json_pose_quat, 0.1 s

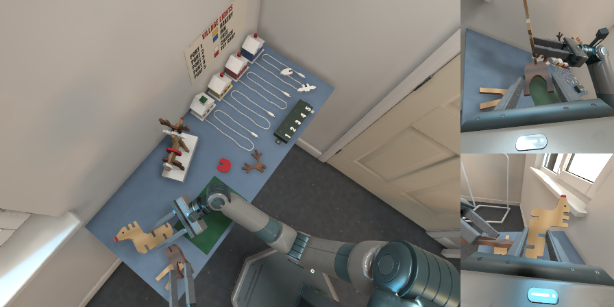R 631 -80 167, 54 74 -40, 83 -55 12, 47. L 519 -13 126, 53 -81 -26, -48 -54 69, 77. Base. Camera 408 -164 1119, 11 -28 -95, -92 -40 1
{"right": {"position": [0.631, -0.080, 0.167], "rotation": [0.215, -0.719, -0.426, -0.506], "gripper": 0.047}, "left": {"position": [0.519, -0.013, 0.126], "rotation": [0.475, 0.789, -0.074, 0.382], "gripper": 0.077}, "base": [0.000, 0.000, 0.000]}

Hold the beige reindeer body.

{"right": {"position": [0.631, -0.080, 0.166], "gripper": 0.037}, "left": {"position": [0.535, -0.024, 0.128], "rotation": [0.475, 0.790, -0.071, 0.380], "gripper": 0.067}, "base": [0.000, 0.000, 0.001]}
